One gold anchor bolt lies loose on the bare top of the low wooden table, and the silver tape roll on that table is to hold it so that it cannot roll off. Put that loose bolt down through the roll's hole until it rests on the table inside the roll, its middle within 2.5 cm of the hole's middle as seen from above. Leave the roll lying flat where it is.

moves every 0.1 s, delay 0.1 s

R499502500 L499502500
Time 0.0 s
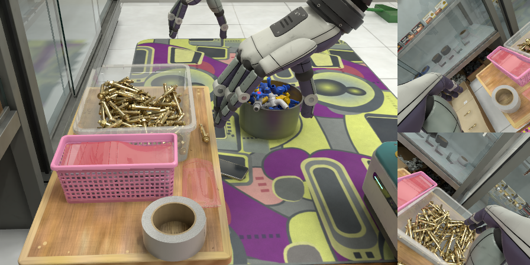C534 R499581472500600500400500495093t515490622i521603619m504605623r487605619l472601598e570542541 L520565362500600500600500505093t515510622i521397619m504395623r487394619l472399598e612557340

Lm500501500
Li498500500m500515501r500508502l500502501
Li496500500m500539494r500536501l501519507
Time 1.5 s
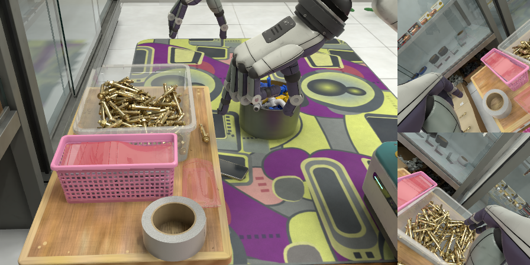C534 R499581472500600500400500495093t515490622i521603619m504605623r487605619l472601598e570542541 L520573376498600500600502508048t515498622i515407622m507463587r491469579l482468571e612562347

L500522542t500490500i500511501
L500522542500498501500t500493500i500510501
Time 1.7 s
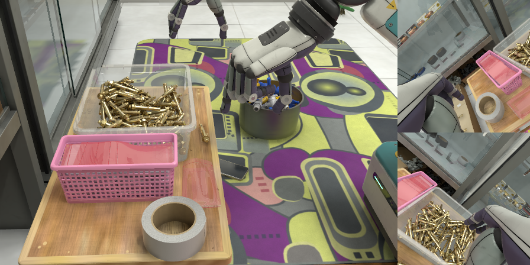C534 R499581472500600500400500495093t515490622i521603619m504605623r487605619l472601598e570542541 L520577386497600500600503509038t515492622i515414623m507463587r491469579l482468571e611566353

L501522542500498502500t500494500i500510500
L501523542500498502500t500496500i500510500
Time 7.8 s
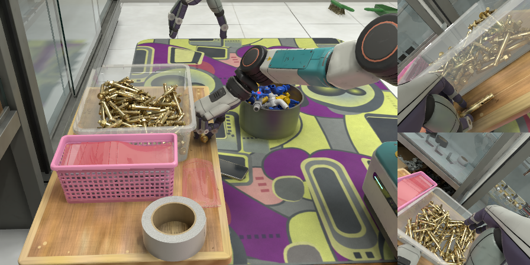C534 R499581472500600500400500495093t515490622i521603619m504605623r487605619l472601598e570542541 L504641460492600499598508519000t515460621i515429623m507463587r491468578l482468570e578563404

Lt500498501
L500508498499500499500
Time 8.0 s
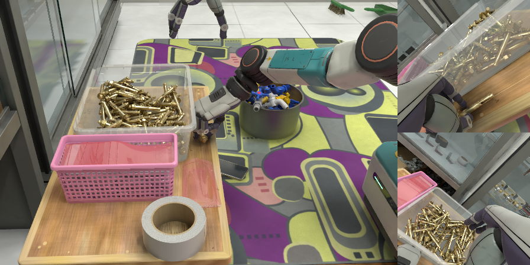C534 R499581472500600500400500495093t515490622i521603619m504605623r487605619l472601598e570542541 L504641460492600499598508519000t515459621i515429623m507463587r491468578l482468570e578563404

Lt500498500
hold
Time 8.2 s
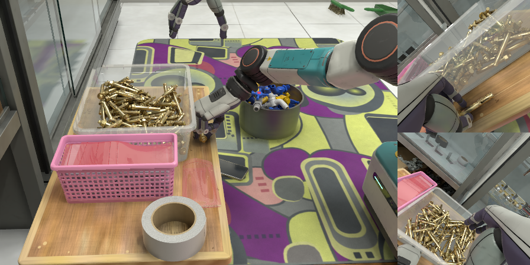C534 R499581472500600500400500495093t515490622i521603619m504605623r487605619l472601598e570542541 L504641460492600499598508518000t515458622i515429623m507463587r491468578l482468570e578563404

Lt500501500i500501500
Lt500498499i500504500m500502497r500501497l501500498
Lm500502496r500501496l501501497
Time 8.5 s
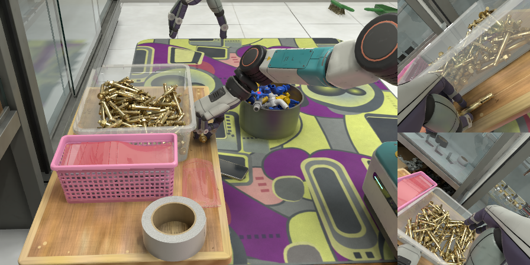C534 R499581472500600500400500495093t515490622i521603619m504605623r487605619l472601598e570542541 L504641460492600499598508518000t515458621i515429623m507463587r491468578l482468570e578563404

Lm500502496r500501496l501501496
Lt500497499i500503499m500502496r500501496l501501496
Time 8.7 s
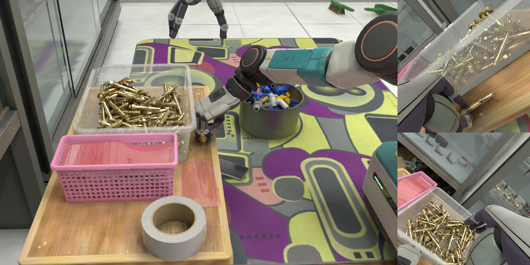C534 R499581472500600500400500495093t515490622i521603619m504605623r487605619l472601598e570542541 L504641460493600499598508518000t515458621i515432623m506463585r492469576l482468568e578563405

Lm500502496r500501496l501500497
Lt500496499i500502499m500502496r500501496
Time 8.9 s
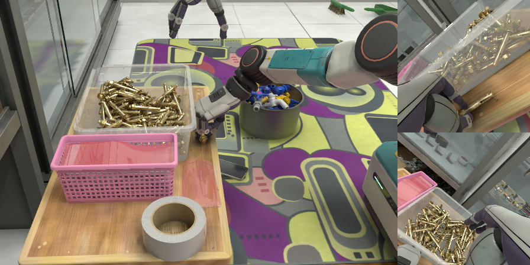C534 R499581472500600500400500495093t515490622i521603619m504605623r487605619l472601598e570542541 L504641460493600499598508518000t515458621i515434623m506464584r492470574l483469565e578563405

Lt501491498i501507499m500502496r500501496l501500499
Lt501488496i501510498m500502496r500501496l501500497
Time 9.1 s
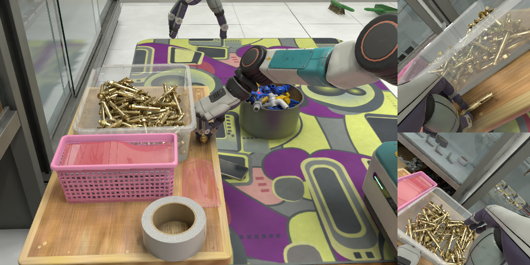C534 R499581472500600500400500495093t515490622i521603619m504605623r487605619l472601598e570542541 L504641460493600499598508518000t515458620i515435622m506464582r492470572l483469564e578563405

Lm500501496r500501496l501500496
Lm500501496r500501496
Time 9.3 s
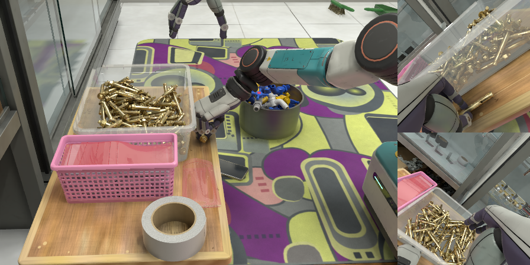C534 R499581472500600500400500495093t515490622i521603619m504605623r487605619l472601598e570542541 L504642460493600499598508518000t516456620i515436622m506464582r492471570l483469562e578563405

Lm500501496r500501496l501500497
Lm500501496r500500496l501500497
Lm500501496r500500496
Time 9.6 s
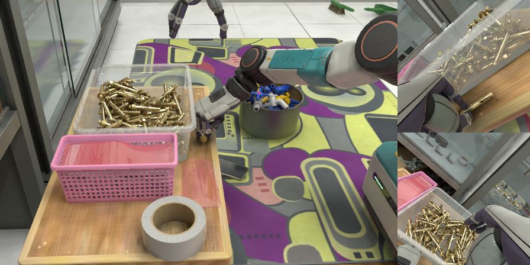C534 R499581472500600500400500495093t515490622i521603619m504605623r487605619l472601598e570542541 L504642460492600499598508518000t516456620i515436622m506465579r492472567l483469558e578563405

L500506498500500501500
L500502498499500504500m501501496r500500497
L501498498498500506500e501501492
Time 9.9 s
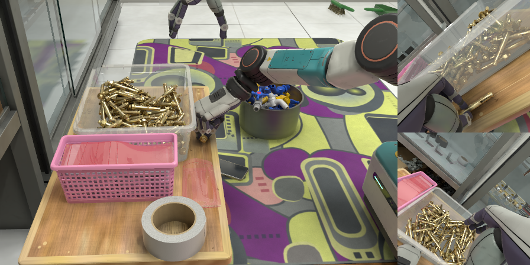C534 R499581472500600500400500495093t515490622i521603619m504605623r487605619l472601598e570542541 L504642460492600499598508518000t516456620i515436622m506465577r492471565l483469557e578563404

L503492500498500508500i502510498m500501496
L505486500499500507500
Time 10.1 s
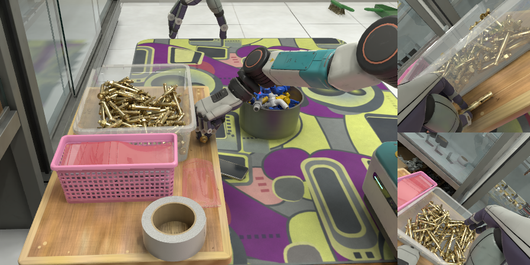C534 R499581472500600500400500495093t515490622i521603619m504605623r487605619l472601598e570542541 L505641459488599498598513518000t516456620i515435622m507465575r492472564l483469557e579564403

L511482496500500504500
L514478488499500501500i501510498m500501497
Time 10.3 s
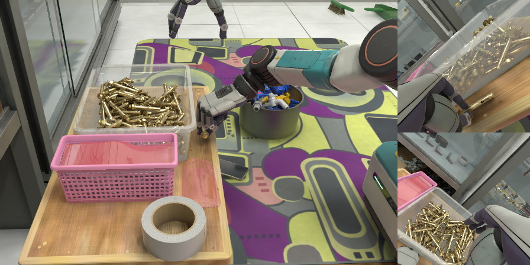C534 R499581472500600500400500495093t515490622i521603619m504605623r487605619l472601598e570542541 L506638459482598497597518518000t516455620i516435622m507465573r493472564l483469557e580565401

L514478475497499498500e503502462
L511480463495499496500e501498458
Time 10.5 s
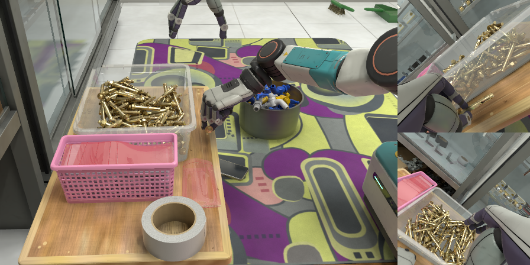C534 R499581472500600500400500495093t515490622i521603619m504605623r487605619l472601598e570542541 L509632457481598496596520518000t516455620i516435622m506466572r493472564l483469557e581566395

L506483456493499493500e499495460
L501486453491499492500e497492465
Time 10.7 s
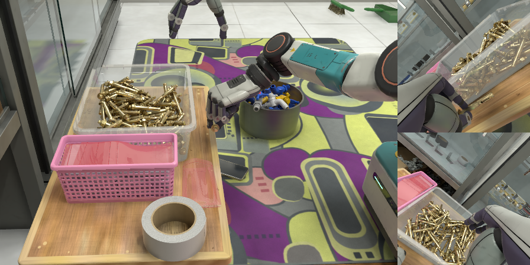C534 R499581472500600500400500495093t515490622i521603619m504605623r487605619l472601598e570542541 L512627449483598493597518518000t516455621i516435622m507466571r493472564l483469557e582566386

L496489452490499491500e495490469
L493490451490499491500e494488471
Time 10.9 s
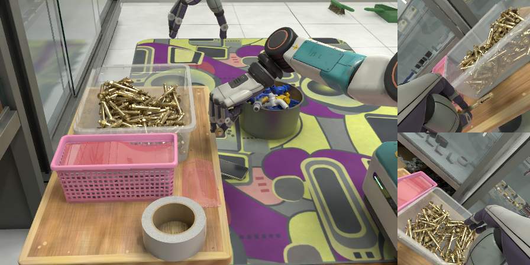C534 R499581472500600500400500495093t515490622i521603619m504605623r487605619l472601598e570542541 L513624439489598486597513518000t516455621i516435622m507466571r493472564l483469557e581564378

L490492452490499491500e493487474
L488493452491498492500e493486476
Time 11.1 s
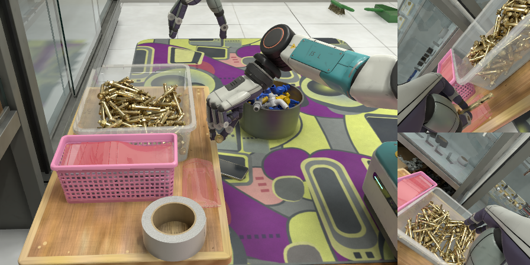C534 R499581472500600500400500495093t515490622i521603619m504605623r487605619l472601598e570542541 L512621428496598479598508518000t516455621i516435622m507466571r493472564l483469557e580561372

L486493452491498492500e492485479
L484494453490499492500e491485482
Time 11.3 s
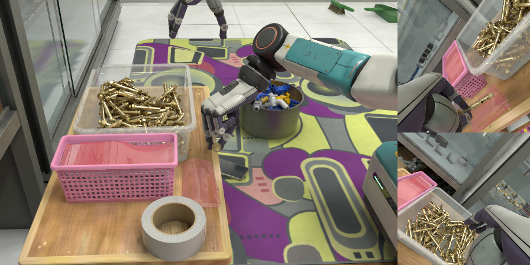C534 R499581472500600500400500495093t515490622i521603619m504605623r487605619l472601598e570542541 L510619417502596473598503518000t516455621i516435622m507466571r493472564l483469557e578559367

L481495454490499491500e490485485
L479496454490499491500e489485488
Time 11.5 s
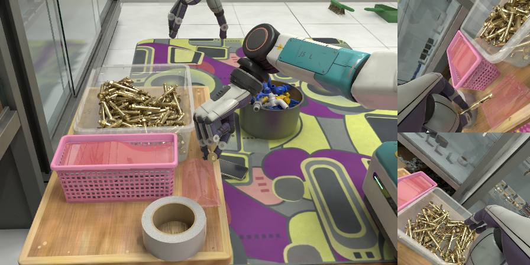C534 R499581472500600500400500495093t515490622i521603619m504605623r487605619l472601598e570542541 L507617406508594466598499519000t516455621i516435622m507466571r493472564l483469557e577555363

L477498455490499492500e489486492
L476500456491499493500e489487495
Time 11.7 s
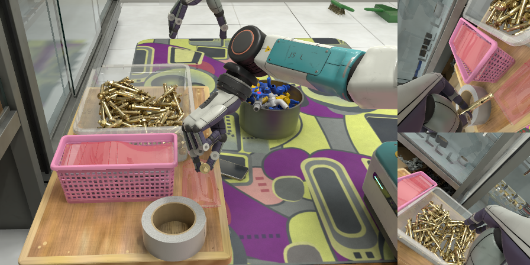C534 R499581472500600500400500495093t515490622i521603619m504605623r487605619l472601598e570542541 L503616396515590459598493520000t516455621i516435622m507466571r493472564l483469557e574552360

L476502457493499494500e490488496
L477503461495499496500e491489496
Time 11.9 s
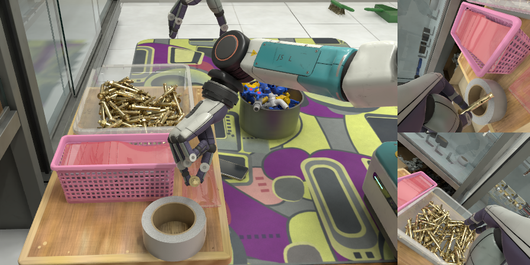C534 R499581472500600500400500495093t515490622i521603619m504605623r487605619l472601598e570542541 L498615386520586453597489522000t516455621i516435622m507466571r493472564l483469557e571549360

L481504469
L486505478499500499500
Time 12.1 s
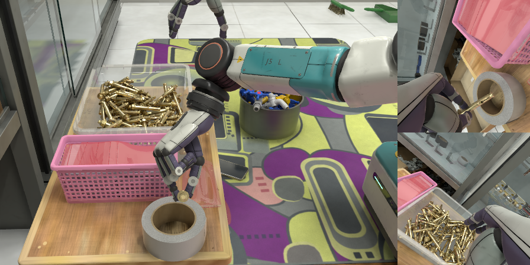C534 R499581472500600500400500495093t515490622i521603619m504605623r487605619l472601598e570542541 L494616377524583450596486523000t516455621i516435622m507466571r493472564l483469557e569547359

L493503488
hold
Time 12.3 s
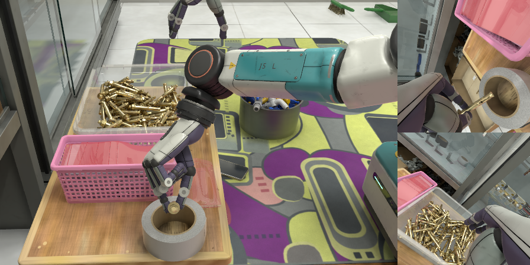C534 R499581472500600500400500495093t515490622i521603619m504605623r487605619l472601598e570542541 L491616371525583449596486523000t516455621i516435622m507466571r493472564l483469557e568546359

hold
hold
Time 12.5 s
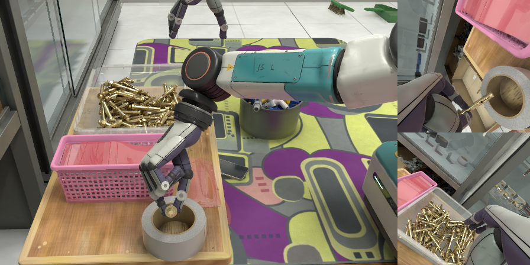C534 R499581472500600500400500495093t515490622i521603619m504605623r487605619l472601598e570542541 L490616370525583449596486523000t516455621i516435622m507466571r493472564l483469557e568546359

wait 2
L499503500
L499503501
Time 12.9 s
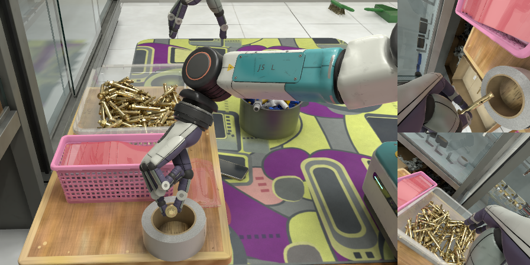C534 R499581472500600500400500495093t515490622i521603619m504605623r487605619l472601598e570542541 L491616371524583449596486523000t516455621i516435622m507466571r493472564l483469557e568546359

hold
hold
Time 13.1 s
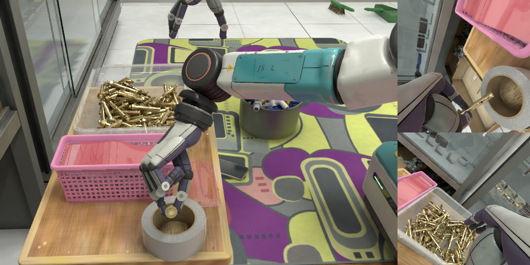C534 R499581472500600500400500495093t515490622i521603619m504605623r487605619l472601598e570542541 L490617371524583449596486523000t516455621i516435622m507466571r493472564l483469557e568546359

L499503500
L500508502
